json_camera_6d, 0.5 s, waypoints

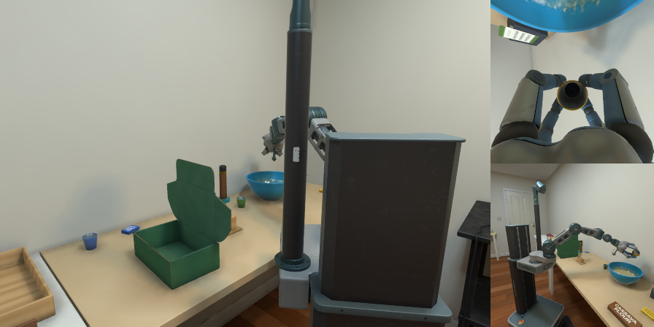R 147 -86 1618, -3 23 97, -67 -73 15, 40, tips 0 -28 158, 29 0 157, 0 31 158, -30 0 157. Base. Camera 504, 0 -98 -20
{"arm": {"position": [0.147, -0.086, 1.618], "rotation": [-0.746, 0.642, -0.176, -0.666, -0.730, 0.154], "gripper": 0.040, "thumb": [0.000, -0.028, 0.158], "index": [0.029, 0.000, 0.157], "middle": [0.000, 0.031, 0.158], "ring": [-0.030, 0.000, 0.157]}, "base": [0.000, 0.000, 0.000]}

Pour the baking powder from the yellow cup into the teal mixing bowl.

{"arm": {"position": [0.137, -0.119, 1.530], "rotation": [-0.865, 0.376, -0.332, -0.472, -0.834, 0.285], "gripper": 0.025, "thumb": [0.000, -0.021, 0.156], "index": [0.022, 0.002, 0.154], "middle": [-0.004, 0.016, 0.152], "ring": [-0.016, 0.002, 0.151]}, "base": [0.000, 0.000, 0.000]}
